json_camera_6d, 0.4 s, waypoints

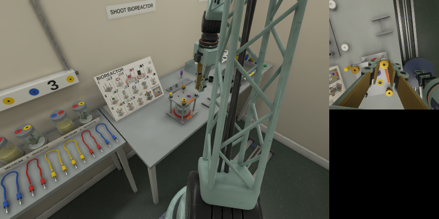R 208 -135 886, 0 72 69, 41 63 -66, 25. Base. Camera 738, 0 -72 -69
{"arm": {"position": [0.208, -0.135, 0.886], "rotation": [0.913, -0.284, 0.293, 0.408, 0.632, -0.659], "gripper": 0.025}, "base": [0.000, 0.000, 0.000]}

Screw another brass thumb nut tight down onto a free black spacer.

{"arm": {"position": [0.195, -0.130, 0.880], "rotation": [0.550, -0.578, 0.603, 0.835, 0.383, -0.395], "gripper": 0.022}, "base": [0.000, 0.000, 0.000]}
